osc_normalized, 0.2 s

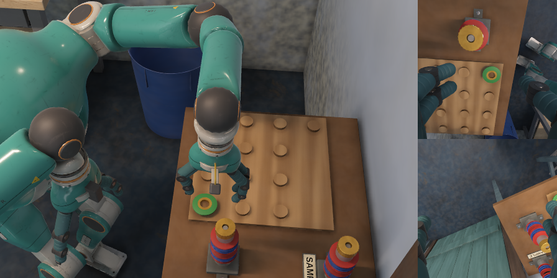R 393 -194 299, 0 0 -100, 0 100 0, 126, tips 0 -75 146, 12 74 147, -12 74 147. L 532 -3 229, -1 -1 -100, -91 -42 1, 72, tips 0 45 146, 12 -44 147, -12 -44 147. Base. Camera 768 -486 1089, -28 54 -79, 88 47 1

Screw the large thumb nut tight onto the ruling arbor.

done
